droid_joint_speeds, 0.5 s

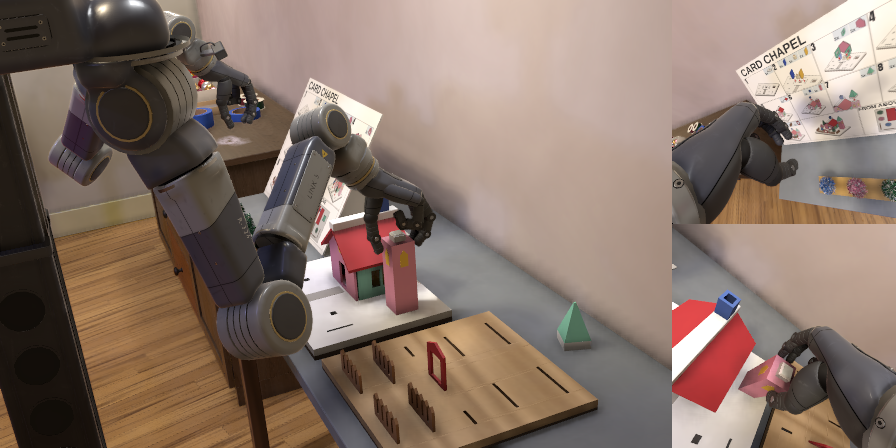R joints 31 24 -67 113 -1 -93 39, 444 -76 125, 1 -1 -100, 100 2 1, 50, tips 15 14 125, 24 79 125, 6 79 125, -10 41 64, -21 38 58. L joints 107 46 -61 120 48 -94 10, 333 471 223, 0 1 -100, -91 -42 0, 28, tips 15 -25 124, 24 -68 125, 6 -68 125, -10 -40 66, -21 -39 59. Torso joints 617. Base. Camera -2 -1113 635, 29 88 -39, 93 -35 -9

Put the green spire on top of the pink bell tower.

[-0.12, 0.40, 0.31, 0.00, 0.33, -0.28, 0.03, 0.45, 0.000, -0.001, -0.002, 0.000, 0.004, 0.000, 0.000, 0.004, 0.000, 0.000, -0.002, 0.001, -0.001, 0.002, 0.002, 0.00, 0.00, 0.00, 0.00, 0.00, 0.00, 0.00, 0.71, 0.000, 0.000, 0.000, 0.000, 0.000, 0.000, 0.000, 0.000, 0.000, 0.000, 0.000, 0.000, 0.000, 0.000, 0.000, -0.001, 0.000, 0.000, 0.000]
